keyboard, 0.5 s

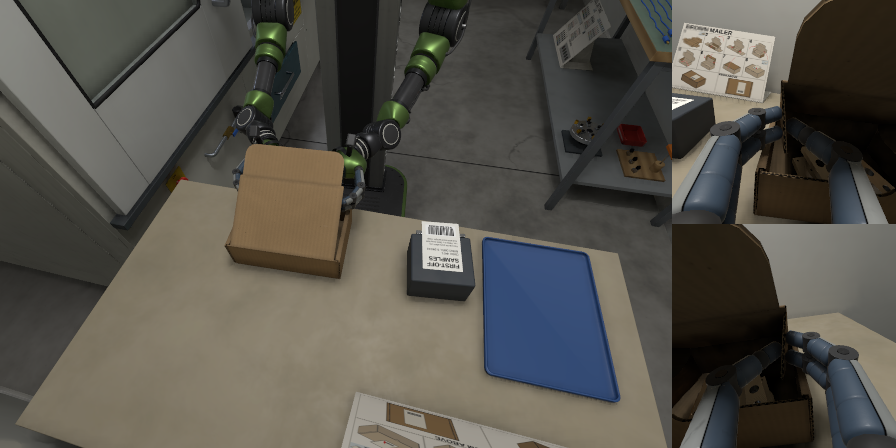R -217 562 490, -21 0 -98, -98 5 21, 2, tips 0 -10 143, 12 10 146, -12 8 145. L -16 563 453, -15 0 -99, -99 -5 15, 2, tips 0 10 143, 12 -10 147, -12 -8 144. Base. Camera 1472, -4 82 58, 100 4 0

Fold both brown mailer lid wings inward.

R> z27 thumb 0 -11 1 index 0 17 1 middle 0 17 2 L> z26 thumb 0 10 2 index 0 -16 0 middle 0 -17 3
